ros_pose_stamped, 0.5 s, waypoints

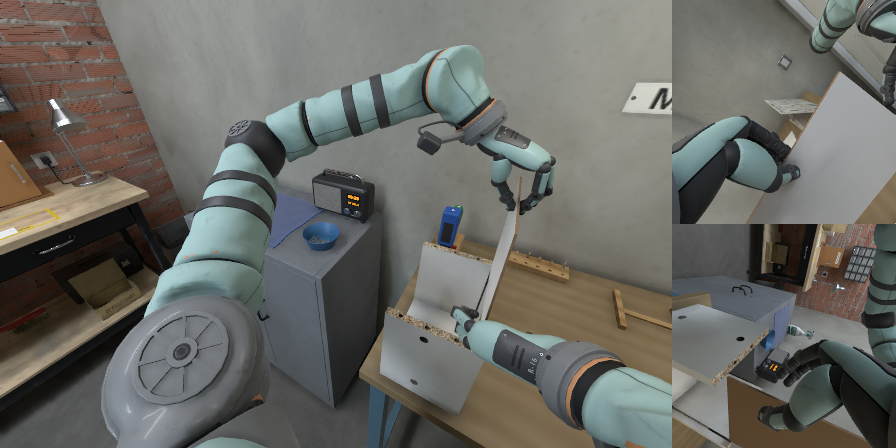R 352 127 285, 76 29 -57, -36 93 0, 36, tips 13 15 104, 18 64 105, 4 64 105. L 480 187 396, 20 -11 -97, -27 95 -16, 0, tips 13 -35 103, 19 -46 105, 4 -45 105. Base. Head 53 31. Camera 76 73 592, 49 68 -55, 80 -60 -4
right_pose: {position: {x: 0.3519, y: 0.1265, z: 0.2855}, orientation: {x: -0.161, y: 0.873, z: 0.085, w: 0.453}}
right_gripper: {position: 0.0358}
right_thumb: {thumb_x: 0.0128, thumb_y: 0.0151, thumb_z: 0.1043}
right_index: {index_x: 0.0177, index_y: 0.0635, index_z: 0.1050}
right_middle: {middle_x: 0.0036, middle_y: 0.0635, middle_z: 0.1050}
left_pose: {position: {x: 0.4800, y: 0.1872, z: 0.3957}, orientation: {x: -0.144, y: 0.983, z: -0.069, w: 0.092}}
left_gripper: {position: 0.0000}
left_thumb: {thumb_x: 0.0135, thumb_y: -0.0349, thumb_z: 0.1035}
left_index: {index_x: 0.0187, index_y: -0.0457, index_z: 0.1046}
left_middle: {middle_x: 0.0036, middle_y: -0.0451, middle_z: 0.1048}
base: {forward: 0.0000, left: 0.0000, turn_left: 0.000}
head: {pan: 0.925, tilt: 0.543}

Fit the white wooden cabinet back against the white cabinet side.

right_pose: {position: {x: 0.3519, y: 0.1266, z: 0.2854}, orientation: {x: -0.161, y: 0.873, z: 0.085, w: 0.453}}
right_gripper: {position: 0.0361}
right_thumb: {thumb_x: 0.0131, thumb_y: 0.0146, thumb_z: 0.1041}
right_index: {index_x: 0.0177, index_y: 0.0632, index_z: 0.1047}
right_middle: {middle_x: 0.0036, middle_y: 0.0633, middle_z: 0.1055}
left_pose: {position: {x: 0.4778, y: 0.1984, z: 0.3955}, orientation: {x: -0.144, y: 0.983, z: -0.069, w: 0.092}}
left_thumb: {thumb_x: 0.0151, thumb_y: -0.0486, thumb_z: 0.0975}
left_index: {index_x: 0.0176, index_y: -0.0379, index_z: 0.1014}
left_middle: {middle_x: 0.0040, middle_y: -0.0397, middle_z: 0.1023}
base: {forward: -0.0001, left: 0.0001, turn_left: 0.000}
